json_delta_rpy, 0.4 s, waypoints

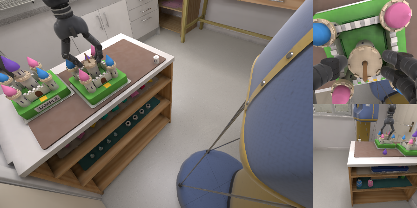R 781 -47 953, -1 1 -100, -53 -84 0, 56, tips 0 -40 176, 15 37 178, -15 39 178. Camera 250 279 1305, 32 -52 -79, -89 -45 -6

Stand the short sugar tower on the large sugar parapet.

{"arm": {"position": {"x": 0.4, "y": -0.3, "z": 3.5}, "grip": 0.41, "thumb": {"thumb_x": 0.0, "thumb_y": -3.2, "thumb_z": 0.0}, "index": {"index_x": 0.0, "index_y": 4.6, "index_z": 0.0}, "middle": {"middle_x": 0.0, "middle_y": 3.7, "middle_z": 0.0}}}
